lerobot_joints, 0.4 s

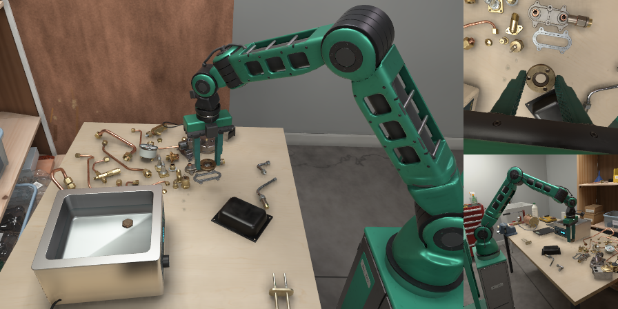R joints 17 33 -22 93 -21 54 -128, 810 -367 117, 0 0 -100, -94 -34 0, 52. Camera 774 501 830, -3 -79 -62, -100 1 4
{"j1.pos": 16.8, "j2.pos": 33.1, "j3.pos": -21.7, "j4.pos": 92.6, "j5.pos": -20.7, "j6.pos": 53.7, "j7.pos": -127.9, "grip.pos": 40}

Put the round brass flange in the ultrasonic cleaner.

{"j1.pos": 13.0, "j2.pos": 31.4, "j3.pos": -17.0, "j4.pos": 85.5, "j5.pos": -20.0, "j6.pos": 62.2, "j7.pos": -119.5, "grip.pos": 33}
